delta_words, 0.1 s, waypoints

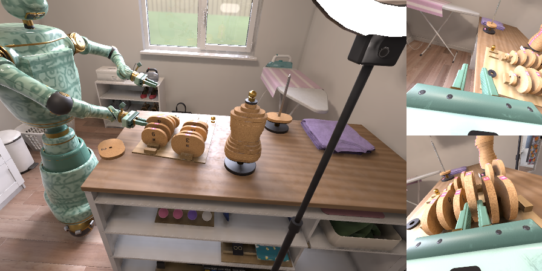R -270 554 977, 97 13 -18, -18 0 -98, 15. L -298 468 1347, 94 34 -6, -6 -1 -100, 29. Base. Camera 1443, 2 53 85, 100 -5 0

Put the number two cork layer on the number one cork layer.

R down 16 tipaway 1 close 15 L right 0 tipaway 0 B500500500
